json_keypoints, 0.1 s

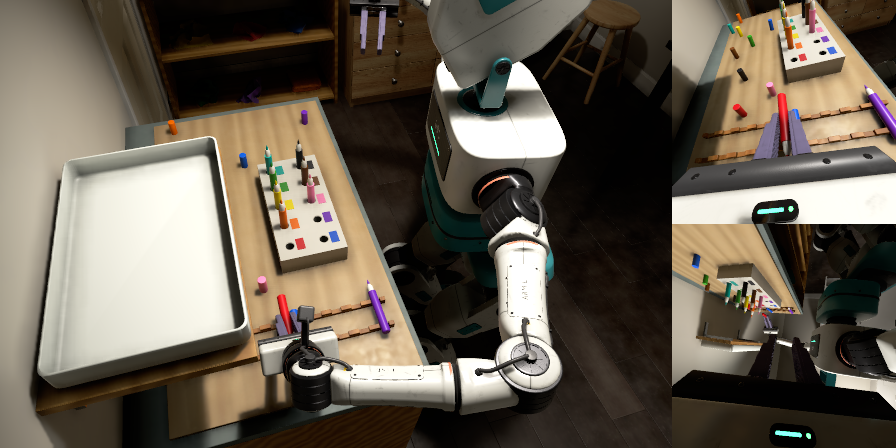R 259 -335 270, 12 92 -37, -99 13 0, 31. L 477 337 82, 21 -74 -64, -98 -21 -7, 17. Base. Camera 403 792 929, -3 -64 -77, -100 4 0
{"right": {"points": [245.3, -445.4, 314.3, 284.6, -338.1, 269.7, 234.4, -331.7, 269.7]}, "left": {"points": [452.3, 425.8, 158.7, 459.1, 332.8, 81.0, 494.8, 340.4, 83.6]}, "base": [0.0, 0.0, 0.000]}

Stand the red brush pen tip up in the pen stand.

{"right": {"points": [245.4, -445.2, 314.4, 284.7, -338.0, 269.7, 234.5, -331.5, 269.8]}, "left": {"points": [436.6, 406.1, 174.3, 455.5, 321.0, 91.2, 475.3, 323.9, 95.2]}}
